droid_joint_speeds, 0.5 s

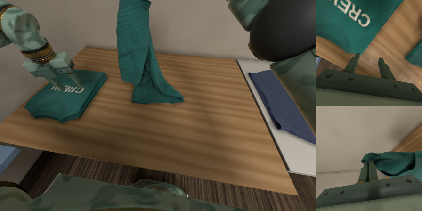R joints 119 -13 -66 41 -136 55 79, 714 176 449, 77 57 -31, -2 -46 -89, 3. L joints 121 78 -101 113 -123 116 19, 444 401 146, 0 0 -100, 39 -92 0, 54. Torso joints 227. Base. Head 9 54. Camera 188 11 450, 58 9 -81, 15 -99 0

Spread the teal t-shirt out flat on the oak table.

[-0.02, 0.11, 0.00, -0.01, -0.02, 0.02, 0.06, 0.98, 0.00, 0.00, 0.00, 0.00, 0.00, 0.00, 0.00, 0.51, 0.000, 0.000, 0.000, 0.000, 0.00, 0.00]
